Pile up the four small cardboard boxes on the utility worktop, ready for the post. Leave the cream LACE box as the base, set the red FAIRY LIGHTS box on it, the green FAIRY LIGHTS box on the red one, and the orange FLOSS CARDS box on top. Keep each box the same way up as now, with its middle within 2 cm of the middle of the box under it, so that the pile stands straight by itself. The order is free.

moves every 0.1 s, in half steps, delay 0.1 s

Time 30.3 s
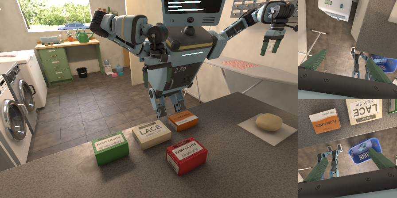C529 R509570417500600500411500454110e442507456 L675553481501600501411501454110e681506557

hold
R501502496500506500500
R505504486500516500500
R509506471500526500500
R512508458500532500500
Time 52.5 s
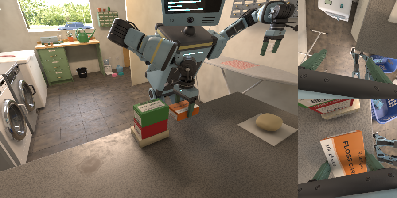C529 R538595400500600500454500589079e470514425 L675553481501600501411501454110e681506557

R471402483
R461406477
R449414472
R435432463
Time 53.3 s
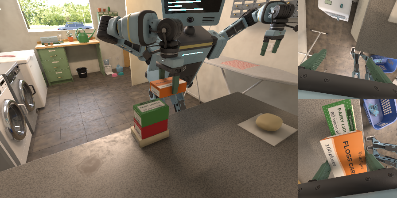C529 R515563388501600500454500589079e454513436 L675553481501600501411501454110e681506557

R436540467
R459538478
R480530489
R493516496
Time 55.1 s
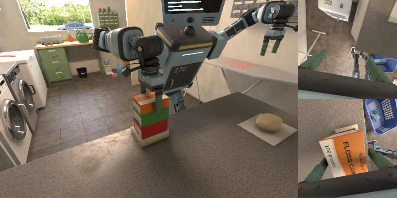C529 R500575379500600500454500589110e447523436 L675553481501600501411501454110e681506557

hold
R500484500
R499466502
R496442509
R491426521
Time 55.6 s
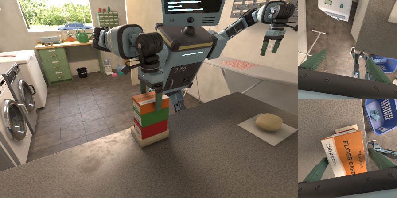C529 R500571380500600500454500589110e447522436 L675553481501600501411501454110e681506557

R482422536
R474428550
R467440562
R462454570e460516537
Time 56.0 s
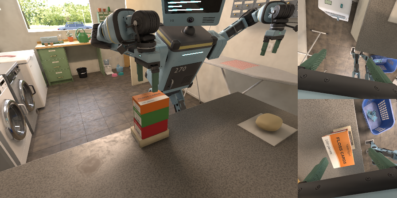C529 R496555387501600499454501589110e444519441 L675553481501600501411501454110e681506557

R462470570e461516541
R469482562e467514540
R477492547e476510529
R483496531e485504521
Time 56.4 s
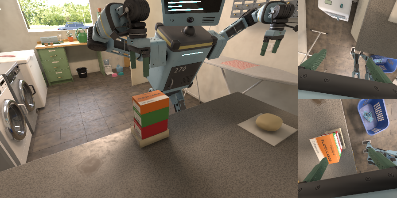C529 R488548402500600499454501589110e435523450 L675553481500600501411501454110e681506557

R491500515e493500512
hold
hold
hold
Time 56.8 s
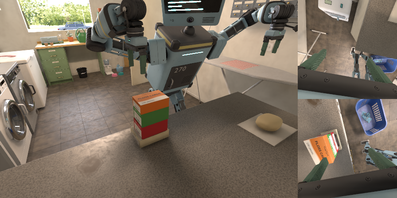C529 R486547406500600500454501589110e433524453 L675553481501600501411501454110e681506557

hold
R500500500
hold
hold
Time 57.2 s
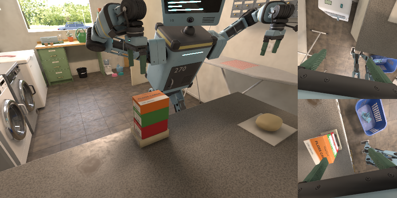C529 R486547406500600500454500589110e433524453 L675553481501600501411501454110e681506557

hold
hold
hold
hold
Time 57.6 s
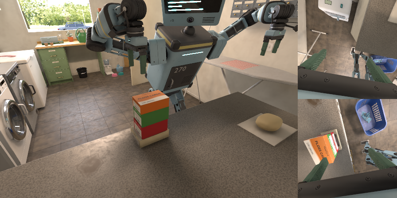C529 R486547406500600500454500589110e433524453 L675553481501600501411501454110e681506557

done
